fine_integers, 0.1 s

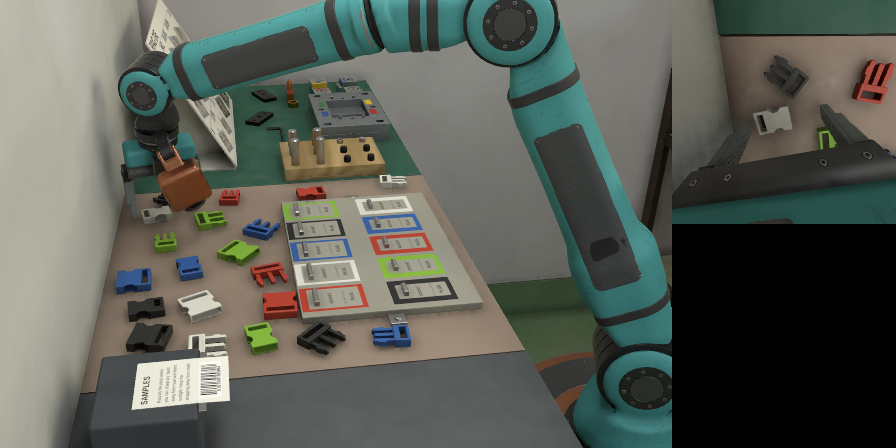R 778 -372 26, 2 -13 -99, -99 -15 0, 96. Camera 756 857 614, -20 -86 -47, -97 23 -1
77777,-37182,2553,23061,-19911,1525,9616

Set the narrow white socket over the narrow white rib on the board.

77757,-37174,1565,23109,-19898,1495,9616
